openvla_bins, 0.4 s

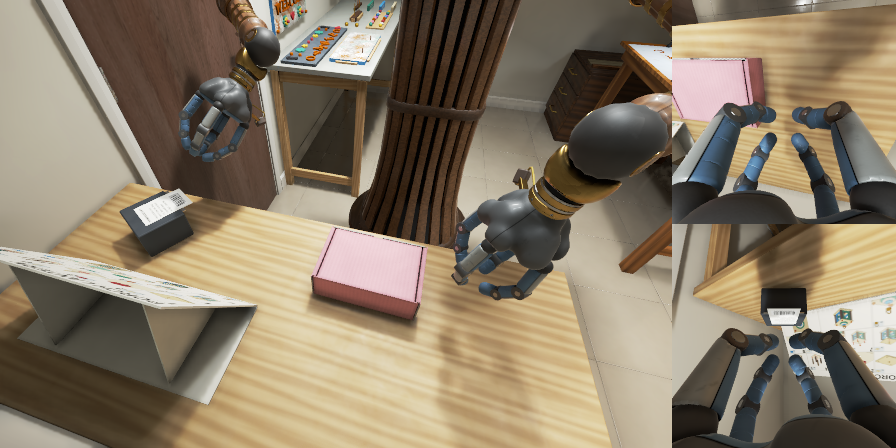R -330 -180 742, -56 82 7, 19 20 -96, 28, tips 0 -24 178, 24 0 179, 0 24 179, -23 0 179. L 251 86 555, -21 63 75, 87 -24 44, 39, tips 0 30 179, 29 0 179, 0 -29 179, -30 0 179. Base. Camera 1396, 0 -69 -73

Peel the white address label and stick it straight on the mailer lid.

122 163 155 109 114 143 36 128 128 128 128 128 128 128 128 128 128 128 128 128 128 128 128 128 128 52 128 128 128 128 128 128 128 128 128 128 128 128 128 128 128
